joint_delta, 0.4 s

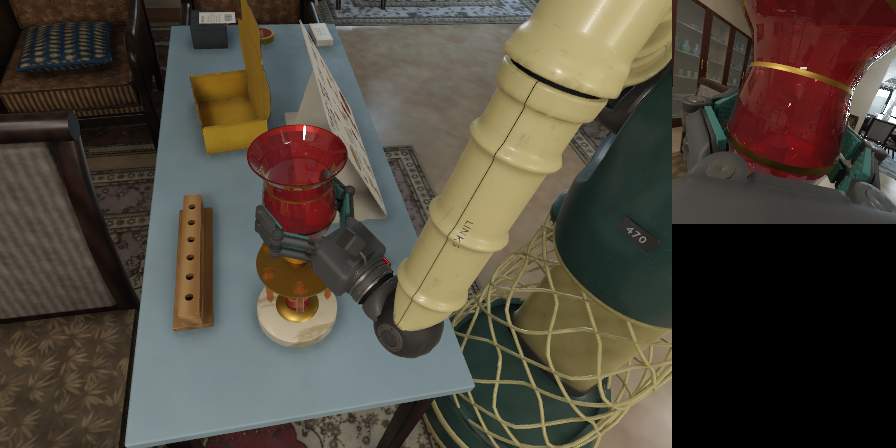R joints 136 -14 11 120 -85 -98 166, 643 -287 294, 18 -97 15, -98 -18 -1, 102. Torso joints 585. Base. Camera 850 91 747, -40 -52 -76, -84 53 7

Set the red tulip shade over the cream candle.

R499497502499503499500490 B500500500
